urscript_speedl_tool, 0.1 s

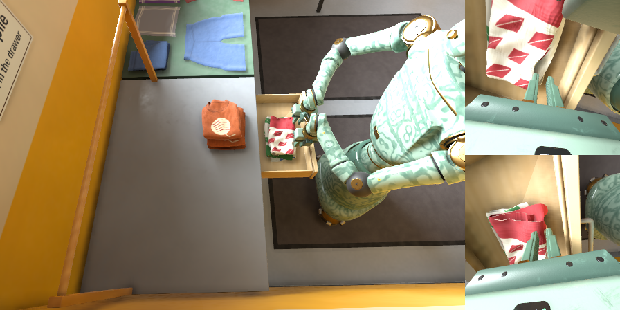R 310 1136 696, -16 99 4, 99 16 1, 16. L 306 1137 570, -16 99 3, 99 16 2, 16. Base. Camera 1896, -1 91 41, 100 1 0

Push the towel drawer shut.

speedl(in_tool([0.029, 0.006, -0.081, 0.17, -0.17, -0.07]), a=5) # right
rq_move(218) # right
speedl(in_tool([-0.013, -0.015, -0.091, 0.11, -0.12, -0.07]), a=5) # left
rq_move(211) # left
set_base([0.000, 0.000, 0.00])
